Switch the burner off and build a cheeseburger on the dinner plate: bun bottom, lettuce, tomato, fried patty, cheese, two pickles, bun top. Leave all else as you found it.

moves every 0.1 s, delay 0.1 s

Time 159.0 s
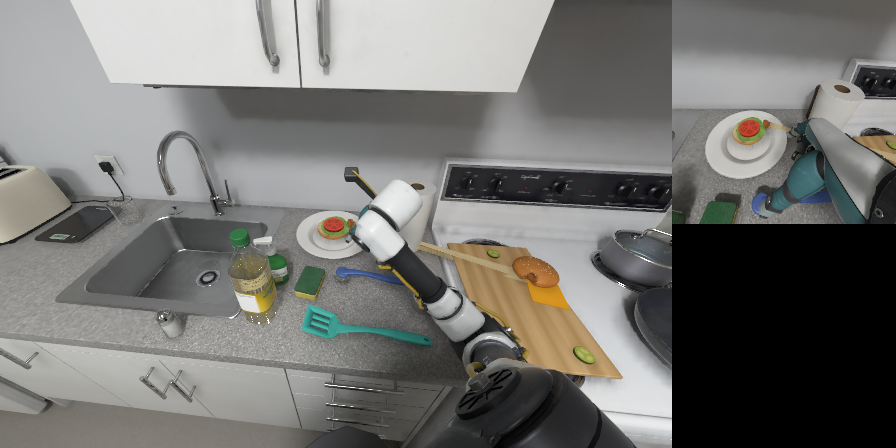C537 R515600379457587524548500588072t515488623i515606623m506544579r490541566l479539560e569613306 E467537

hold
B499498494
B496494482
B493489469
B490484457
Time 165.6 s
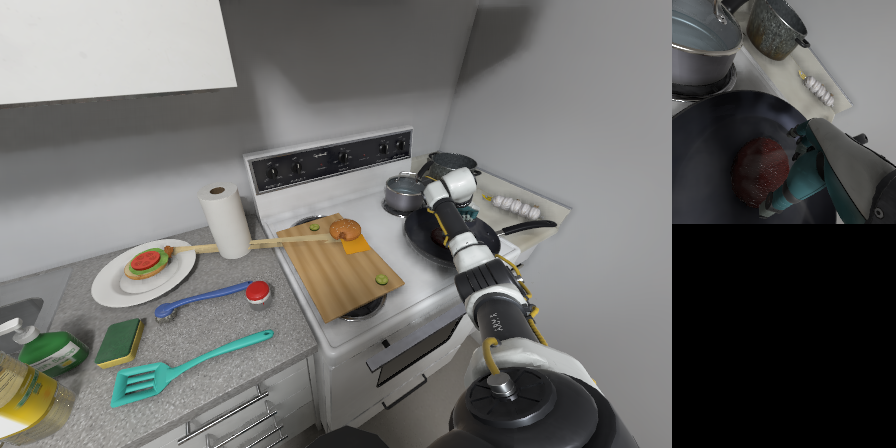C537 R599629416501600491572506569071t515488623i515606624m506543575r490541566l479539560e571592322 E467537

R500514499497500503500
R499513497
R497510495
R495506493501500499500
R495504493504500496500
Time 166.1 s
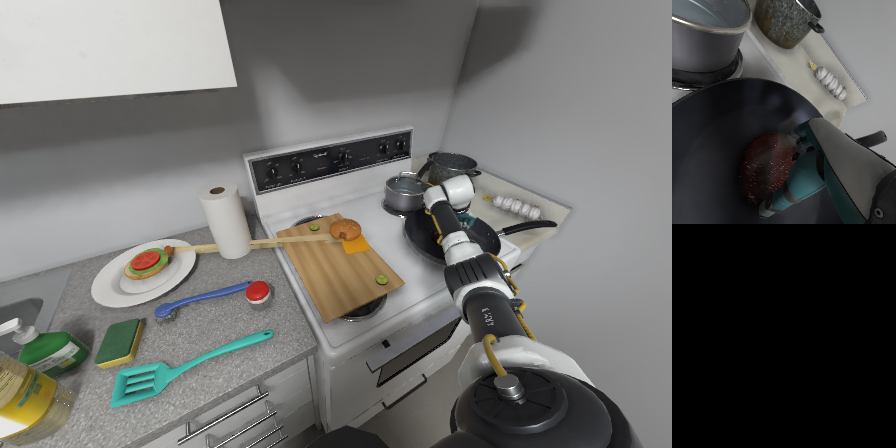C538 R599637415497599487571511569071t515488623i515606624m506543575r490541566l479539560e566591325 E467537

R496507494508500492500
R497509495508500492500
R499509497505500495500
R500508499i500497501
Rt501505502
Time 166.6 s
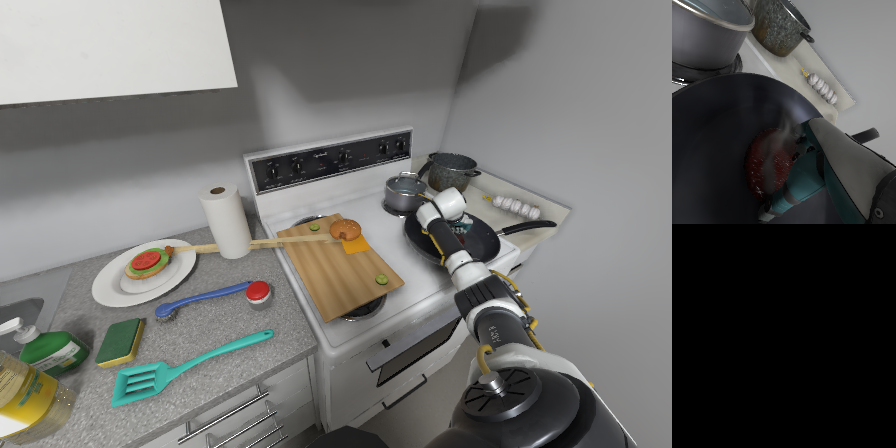C537 R598640415507600497572497570077t515483621i515608623m506543575r490541566l479539560e571599318 E467537

Rt501507502i500496501
Rt501508503
Rt501509503
Rt501510504i500496502
R499503498t501511504
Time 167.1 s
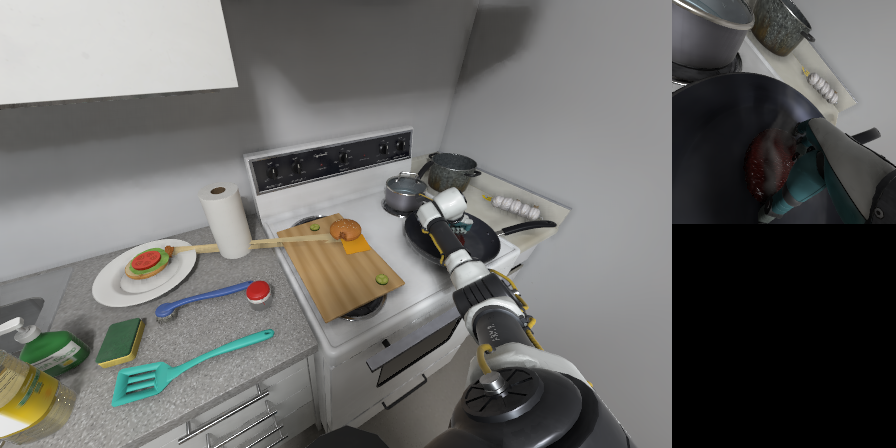C537 R599640415506600496572498570077t514483621i515607623m506543575r490541566l479539560e571599319 E467537

R499500499t501512504
R500499499t502512504
R500499499t502513504i501494502
Rt502513504
Rt501513504i500494502
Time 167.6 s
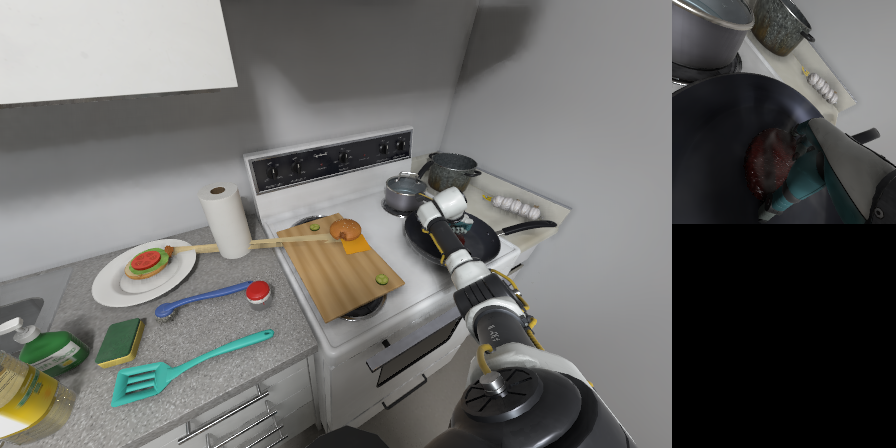C537 R599640415506600496572498570075t515485622i515607623m506543575r490541566l479539560e571599318 E467537

Rt502513504i500493502
Rt501515504i500481505m500500499r500500499l500500499
Rt500525505i500470505m501500497r500500497l500500497
R499500499t500537505i501459504l501500497
Rm500500497r500500497
Rt501537505m500500497r500500497l501501498
Rm500500497l501501498
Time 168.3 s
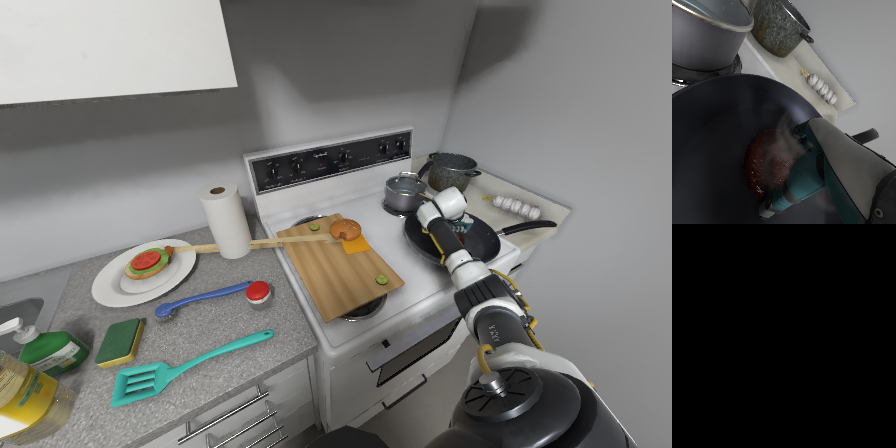C537 R599640415507600497572497570070t515487623i515603625m507543571r490541563l479539557e571599318 E467537

Rm500500497r500500497l500500498
Rm500500497l500500498
Rm500500497r499500497l500500498
hold
Rm500500497r500501498l500501498
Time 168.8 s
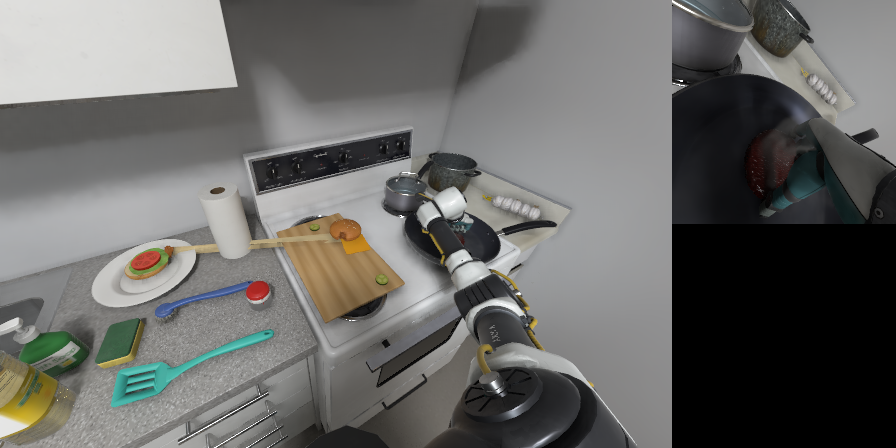C537 R599640415507600497572497570069t515488623i515602625m506543566r490540559l479540553e571599318 E467537

hold
R499498498
R499496498t501536504m500501499r499501499l500501499
R499491499
R499488498
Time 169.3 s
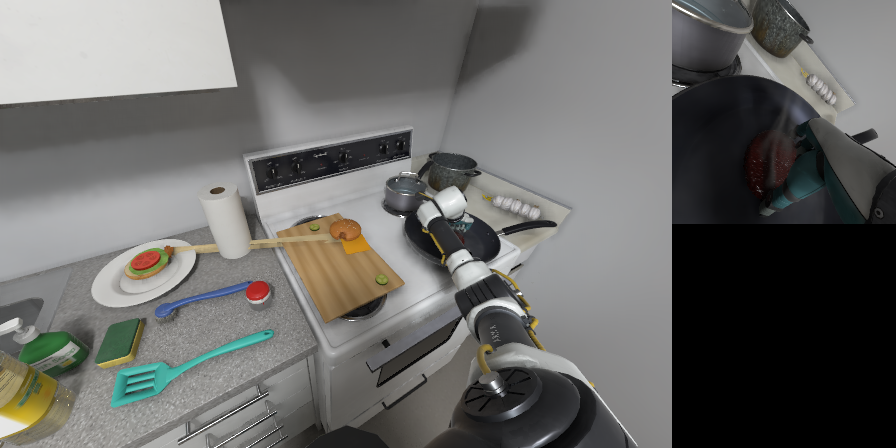C537 R599639415507600497572497570068t515489623i515601625m506544564r490541557l478541551e571599318 E467537

R500484498m500501499r500501499
R500481498
R500479499t500512500i501489497
R499474499t500504500i500496497m500500501
R499473498t499474497i498528498m500498510r500498508l501498507
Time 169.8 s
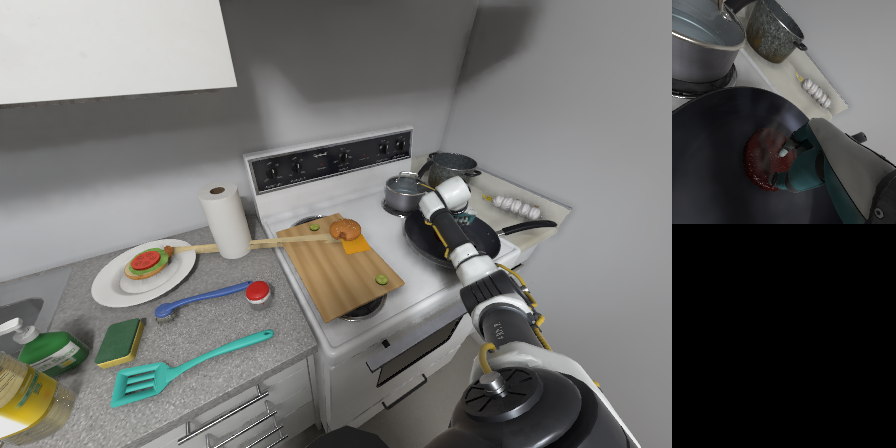C537 R598630415507600497572497570016t515523627i517564626m506545562r490543556l478542551e573596318 E467537

R499481498t499476497i498527500m500498512r500498510l501497509
R499490498t500480497
Rt500496498
R500498499t501504500i501494500m500501500
Rt501517501i502482500m500500497r500500497l500500498
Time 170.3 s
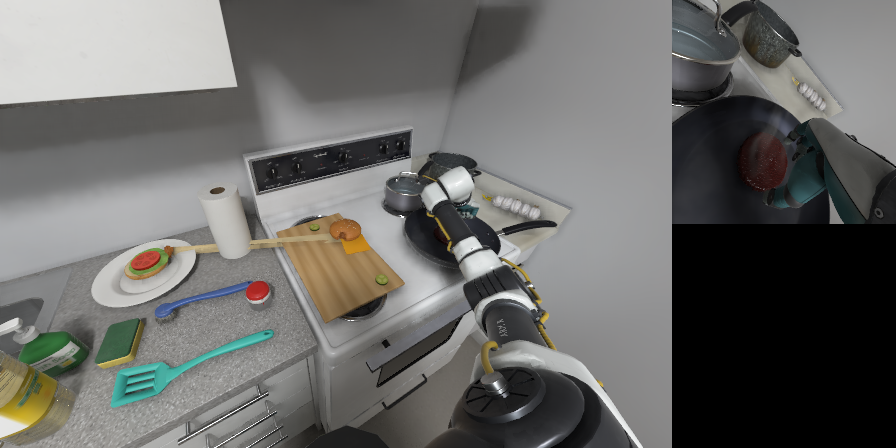C537 R598625415507600497572497570051t515501624i515591626m506543574r490541566l479539560e575594319 E467537

Rt500501500i500501500m500501500r500499500l500501500
R500499499t499490500i499514500m500500501r500500501
R505502504499500501500t499477498i499525498r500500502l500500501
R510506508497500503500i500517498
R511510510496500505500
